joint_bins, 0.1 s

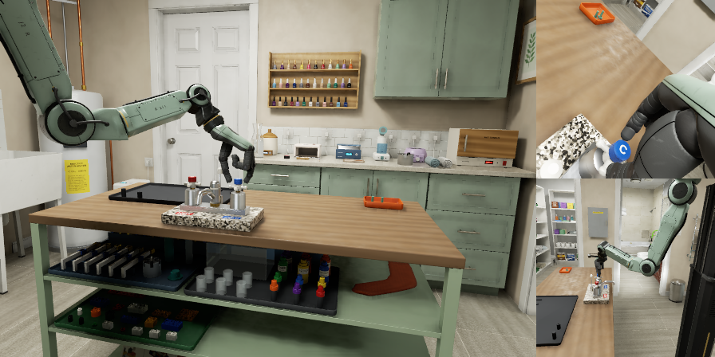R joints 28 13 96 -24 -80 39, 548 -326 965, -1 0 -100, 35 -93 -1, 19, tips 19 30 149, 20 83 150, 8 53 83, -13 50 75. Torso joints 796. Base. Camera -402 -769 1143, 93 34 -17, 34 -94 2

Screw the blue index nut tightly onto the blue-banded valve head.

135 126 131 146 135 98 38 128 128 128 128 128 128 128 128 128 128 128 128 128 128 128 128
